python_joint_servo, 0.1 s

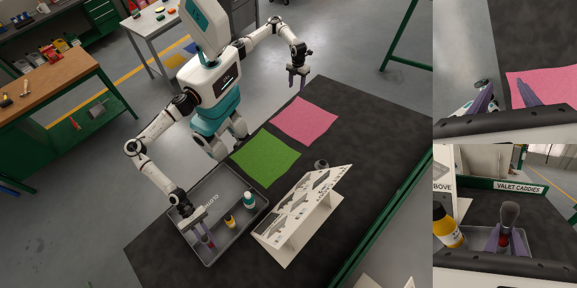R joints 108 102 -129 94 -138 15 -133, 495 -659 76, 82 -26 -52, -30 -95 0, 24. L joints 92 81 -92 121 -91 88 -61, 366 367 82, 2 0 -100, 98 -19 2, 66. Torso joints 339. Base. Camera 779 -655 1044, -49 35 -80, 77 60 -21
right.servo_j([1.889, 1.780, -2.245, 1.648, -2.407, 0.269, -2.313])
right.gripper.move(0.024)
left.servo_j([1.599, 1.415, -1.613, 2.113, -1.591, 1.539, -1.063])
left.gripper.move(0.066)
torso.move(0.339)
base.move(0.000, 0.000, 0.000)

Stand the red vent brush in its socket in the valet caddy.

right.servo_j([1.889, 1.779, -2.247, 1.646, -2.407, 0.268, -2.312])
right.gripper.move(0.053)
left.gripper.move(0.057)
